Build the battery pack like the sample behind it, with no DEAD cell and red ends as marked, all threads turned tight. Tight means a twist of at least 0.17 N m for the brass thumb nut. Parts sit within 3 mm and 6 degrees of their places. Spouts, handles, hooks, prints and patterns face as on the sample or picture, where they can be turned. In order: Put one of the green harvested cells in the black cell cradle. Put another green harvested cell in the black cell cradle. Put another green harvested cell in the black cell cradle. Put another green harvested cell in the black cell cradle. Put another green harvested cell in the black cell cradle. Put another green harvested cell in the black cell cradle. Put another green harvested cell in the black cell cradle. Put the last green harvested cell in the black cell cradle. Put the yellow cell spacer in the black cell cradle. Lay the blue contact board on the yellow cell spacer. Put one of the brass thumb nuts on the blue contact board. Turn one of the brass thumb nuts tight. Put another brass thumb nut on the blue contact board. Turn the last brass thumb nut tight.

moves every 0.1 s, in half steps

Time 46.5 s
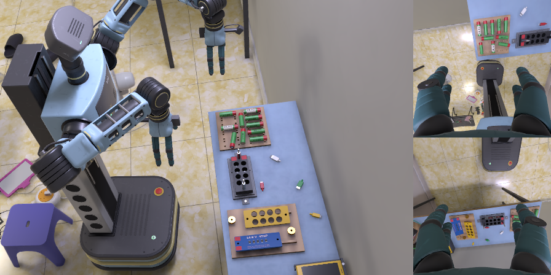C553 R442776450500600500505500600112t519434631i519566631m481566631r481434631e384729401 L481773535500600500496500400112t519566631i519434631m481434631r481566631e426732586

R498498500 L498500500
B502497499
B509489497
B518477495
R503504494 L503500492 B526467493
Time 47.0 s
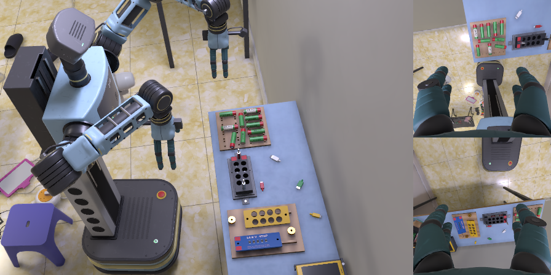C553 R446775444500600500506500600112t519434631i519566631m481566631r481434631e387729396 L486773529500600499495499400112t519566631i519434631m481434631r481566631e430732581

B532459490
B536453488
B537450488
B537451489
B535455490
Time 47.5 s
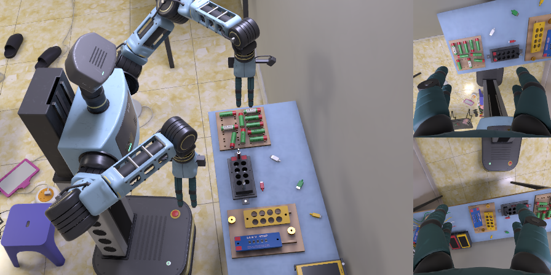C553 R462776413500600500510500600112t519434631i519566631m481566631r481434631e399729370 L505773496500600500491500400112t519566631i519434631m481434631r481566631e450732553

B530461491
L497500507 B523469492
B516479495
hold
hold
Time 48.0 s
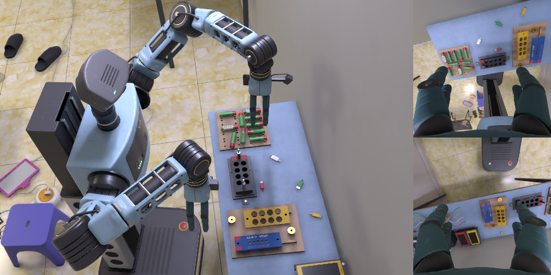C553 R468776398500600501512499599112t519434631i519566631m481566631r481434631e406729354 L513773480500600501489500401112t519566631i519434631m481434631r481566631e461732536

hold
hold
hold
hold
hold
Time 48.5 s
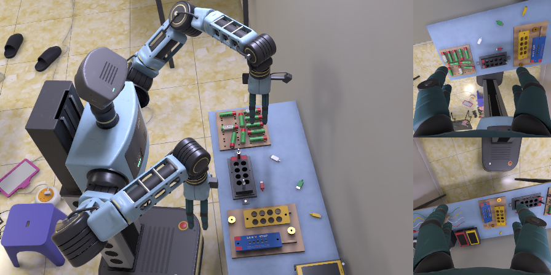C553 R468776399500600500512500599112t519434631i519566631m481566631r481434631e406729355 L513773481500600500489500401112t519566631i519434631m481434631r481566631e461732536

hold
hold
R498498500
R501498494502498498500
R502496479504496497500e488506492
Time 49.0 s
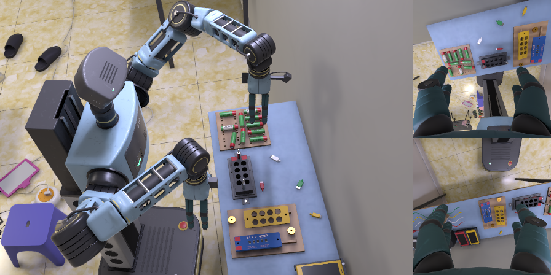C553 R468776399500600500511500599112t519434631i519566631m481566631r481434631e406729354 L513773481500600500489500401112t519566631i519434631m481434631r481566631e461732536

R505492462507492493500e477512486 L498500500
R506488442508488490500e464518480
R506486424512482486500e454530472
R506490408515476483500e445540465
R505496393518470478500e440554458
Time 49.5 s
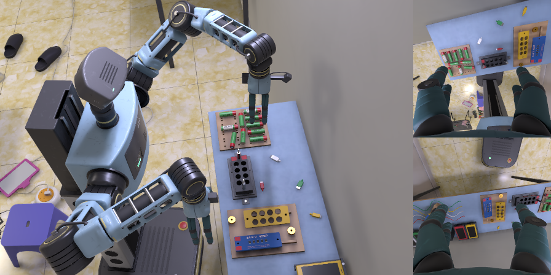C553 R470774386508599509500491600112t519434631i519566631m481566631r481434631e399734350 L513773481500600500489500401112t519566631i519434631m481434631r481566631e461732536

R502506386520462476500e439568454
R501520384521452472500e445584453
R502538390521442468500e457598453
R507558403520430464500e469610455
R517578426519418460500
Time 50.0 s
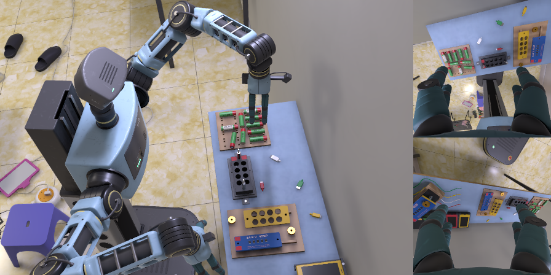C553 R471778366519594527468480593112t519434631i519566631m481566631r481434631e388751340 L513773481500600500489500401112t519566631i519434631m481434631r481566631e461732536

R531594456514406455500e514622463
R547604489509396452500e539618468
R560606526505384448500e567612478
R570604558498376445500e591600485 Le502500498
R577596586492368443500e609580496 Le502500498
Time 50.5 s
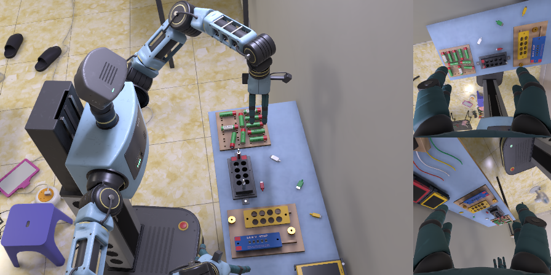C553 R480797364520584550412493547112t519434631i519566631m481566631r481434631e395773334 L513773481500600500489500401112t519566631i519434631m481434631r481566631e461732536

R580584603483364442500e623554506
R576572614475360442500e631524517
R569560613468360445500e631496525
R561550603462362448500e622474535 Le501500496
R552538586459368453500e611454539 Le499500496
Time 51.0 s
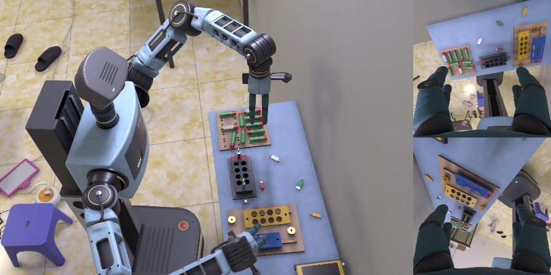C553 R495813385502588547419529449112t519434631i519566631m481566631r481434631e419779337 L513773481500600500489500401112t519566631i519434631m481434631r481566631e461732536

R544530563456376457500e593440542
R540520540453386464500e579428545
R534512518452398470500e567430545
R531504502453412478500e553430543
R527498491458426483500e540436540
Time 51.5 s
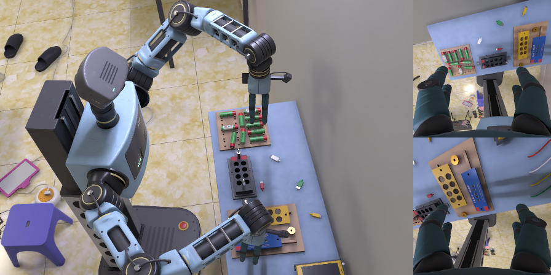C553 R502817391497598521475519405112t519434631i519566631m481566631r481434631e435767346 L513773481500600500489500401112t519566631i519434631m481434631r481566631e461731536

R521492484463440488500e529440535
R517490483470456491500e519454527
R510490486479470494500e511470518
R504494491487482496500e508482513
hold
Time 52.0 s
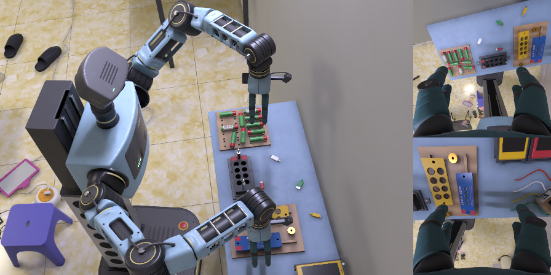C553 R506816388500600501506501400112t519434631i519566631m481566631r481434631e438758350 L513773481500600500489500401112t519566631i519434631m481434631r481566631e461731536

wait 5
R496498503
hold
R496496503
hold
hold
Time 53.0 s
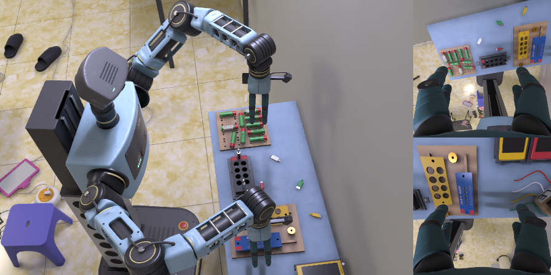C553 R505816388500600500507500400112t519434631i519566631m481566631r481434631e438758351 L513773481500600500489500401112t519566631i519434631m481434631r481566631e461732536

hold
L496500503t500499500i500501500m500501500r500499500
L495508505496494503500t500488500i500512500m500512500r500488500
L489520508493486507500
L481540516486474515500t500489500i500511500m500511500r500489500
L473560521481460520500t500489500i500511500m500511500r500489500
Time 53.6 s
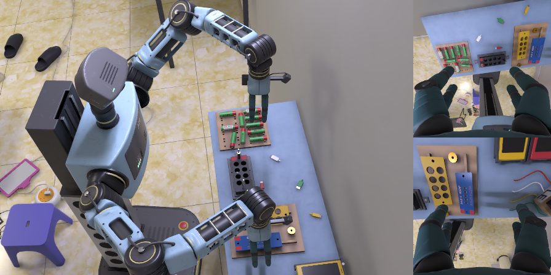C553 R505816388500600500507500400112t519434631i519566631m481566631r481434631e438758351 L511777482496600496497496400092t519554631i519446631m481446631r481554631e461733539

L465580529474448527500t500489500i500511500m500511500r500489500
L459596534469438530500t500489500i500511500m500511500r500489500
L456604538466432535500t500489500i500511500m500511500r500489500
L455608541464430537500t500489500i500511500m500511500r500489500
L455608541464430537500t500489500i500511500m500511500r500489500
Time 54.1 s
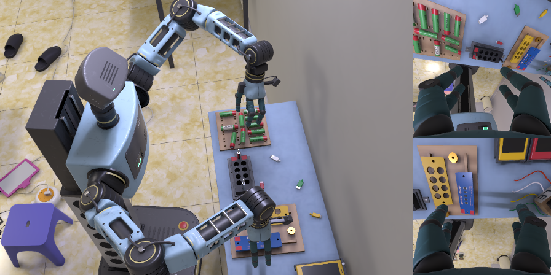C553 R505816388500600500507500400112t519434631i519566631m481566631r481434631e438758351 L504796488482594470540479411059t519537631i519461632m481461632r481539632e459742556

L455610541464430537500t500488500i500511500m500511500r500489500e462594604
L455610541464430537500t500488500i500512500m500512500r500488500e450608605
L455610543464428537500t500487500i500512500m500512500r500488500e437614599
L455610545466428537500t500489499i500513499m500513499r500487499e425616589
L455610545466430537500t500494499i500511499m500511499r500489499e412606577
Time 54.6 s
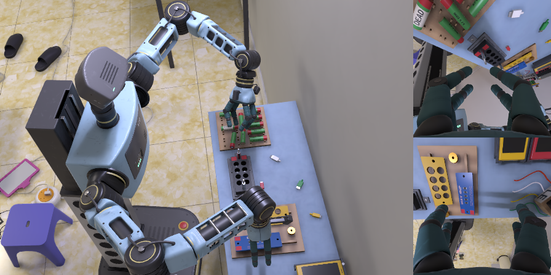C553 R506816388500600500507500400112t519434631i519566631m481566631r481434631e438758351 L496815495482580443578476442029t519520631i519475632m481475632r481525632e449762576

L459602542470434534500t500496500i500506500m500506500r500494500e413594561
L462592537471442530500t500499500i500501500m500501500r500499500
R498500498 L471572530478454522500t500494498i500508497m500508497r500492497
L480552522484466515500t500499500i500501500m500501500r500499500
L486530513492480510500t500495498i500509497m500509497r500491497
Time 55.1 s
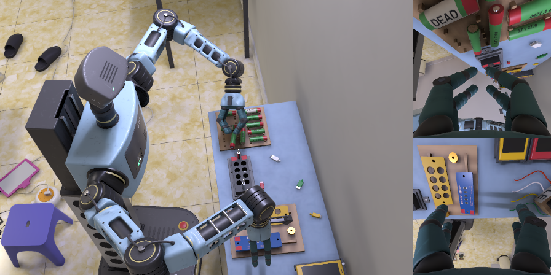C553 R505816388500600500507500400112t519434631i519566631m481566631r481434631e438758351 L490832502494565424597486480014t519515630i519484630m481484630r481516630e433777586

Lt500493497i500513495m500513495r500487495
Lt500502501i500499501m500499501r500501501
hold
L498500500
hold
